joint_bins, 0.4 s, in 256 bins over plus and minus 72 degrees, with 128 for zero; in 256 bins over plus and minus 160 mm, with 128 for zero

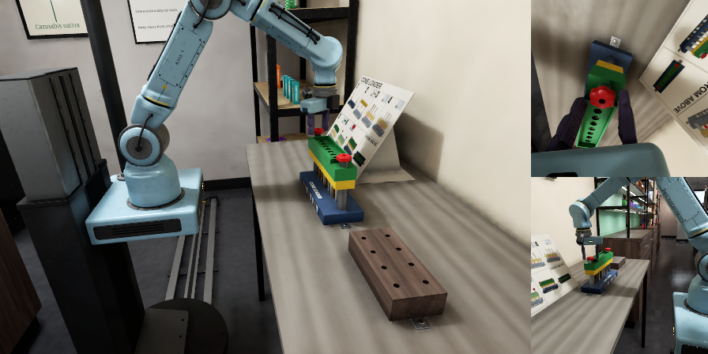R joints 3 27 5 97 -21 66 44, 569 2 172, 0 -1 -100, 85 52 0, 46. Torso joints 509. Base. Camera 295 -897 428, 10 91 -40, 99 -12 -4

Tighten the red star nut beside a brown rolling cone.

140 126 147 133 119 126 54 164 128 128 128 128
